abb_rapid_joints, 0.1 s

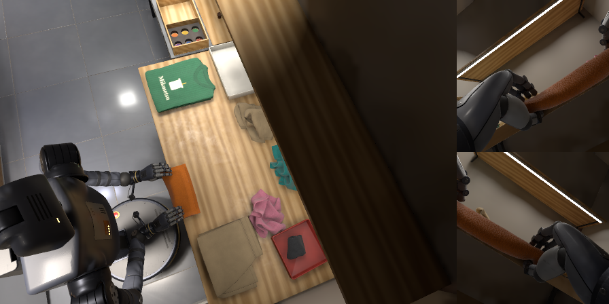R joints -3 14 -76 72 -111 -79 127, 339 -2 762, 90 11 -42, 42 5 91, 29, tips 16 28 123, 21 70 124, 4 74 124, -13 72 122, -27 75 109. L joints -31 13 -12 81 6 54 0, 350 189 764, 89 -20 -42, -41 9 -91, 33, tips 15 -26 123, 21 -72 125, 4 -74 125, -13 -73 122, -28 -75 109. Torso joints 758. Base. Camera 421 -193 2136, 18 26 -95, 92 -38 7
T_ROB_R: MoveAbsJ [-2.7,14.3,-75.8,72.0,-110.9,-79.0,126.9], vmax, fine, tool0;
T_ROB_R: g_MoveTo 28.9;
T_ROB_R: Set_thumb [16.1,28.0,122.8];
T_ROB_R: Set_index [21.1,70.4,124.4];
T_ROB_R: Set_middle [4.1,73.5,124.4];
T_ROB_R: Set_ring [-12.6,72.4,121.6];
T_ROB_R: Set_little [-27.3,74.8,109.3];
T_ROB_L: MoveAbsJ [-30.6,13.0,-11.6,81.2,6.4,53.6,0.4], vmax, fine, tool0;
T_ROB_L: g_MoveTo 32.6;
T_ROB_L: Set_thumb [15.4,-25.7,123.5];
T_ROB_L: Set_index [20.9,-72.2,124.9];
T_ROB_L: Set_middle [3.8,-74.5,124.9];
T_ROB_L: Set_ring [-12.9,-72.7,121.6];
T_ROB_L: Set_little [-27.6,-74.9,109.5];
Set_torso [757.6];
Set_base [0.0,0.0,0.0];

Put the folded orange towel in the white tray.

T_ROB_R: MoveAbsJ [-2.7,14.3,-75.8,72.3,-110.9,-78.9,126.7], vmax, fine, tool0;
T_ROB_R: g_MoveTo 0.0;
T_ROB_R: Set_thumb [19.1,63.0,107.8];
T_ROB_R: Set_index [20.1,50.4,118.4];
T_ROB_R: Set_middle [4.1,61.5,121.4];
T_ROB_R: Set_ring [-12.6,67.4,121.6];
T_ROB_R: Set_little [-27.3,69.8,109.3];
T_ROB_L: MoveAbsJ [-30.7,13.0,-11.7,81.2,6.4,53.7,0.4], vmax, fine, tool0;
T_ROB_L: g_MoveTo 30.9;
T_ROB_L: Set_thumb [15.2,-24.0,124.5];
T_ROB_L: Set_index [21.0,-69.2,124.9];
T_ROB_L: Set_middle [3.8,-71.1,125.4];
T_ROB_L: Set_ring [-12.9,-70.0,121.6];
T_ROB_L: Set_little [-27.6,-71.9,109.5];
Set_base [-0.2,0.0,0.0];
